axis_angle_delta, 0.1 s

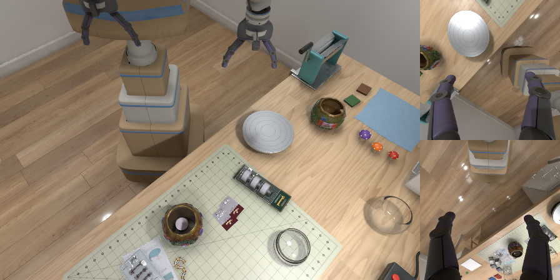R 283 20 328, 0 0 -100, 0 100 0, 126, tips 0 -74 146, 0 74 147. L 299 421 272, 0 0 -100, 0 -100 0, 126, tips 0 75 146, 0 -74 147. Camera 936 324 836, -54 -2 -84, -3 100 0

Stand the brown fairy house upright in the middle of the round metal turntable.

right position: 0.0 0.0 0.0; thumb: 0.0 0.1 0.0; index: 0.0 -0.1 0.0
left position: 0.0 0.0 0.0
